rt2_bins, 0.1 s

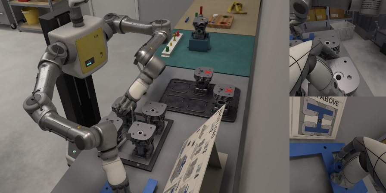R 767 -572 45, 0 0 -100, 81 -59 -1, 21, tips 16 33 133, 25 71 135, 6 70 135, -11 65 131. L 528 -238 133, -55 -11 -83, -21 98 1, 93, tips 9 6 134, 25 -103 136, 7 -104 136, -11 -104 132. Base. Camera 1187 -965 885, -48 65 -59, 83 55 -6

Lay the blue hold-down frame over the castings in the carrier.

0 127 131 145 128 128 128 240 128 128 128 128 127 128 128 128 128 128 128 128 128 128 129 128 128 128 24 128 129 128 128 128 128 128 128 128 128 128 128 128 128 128
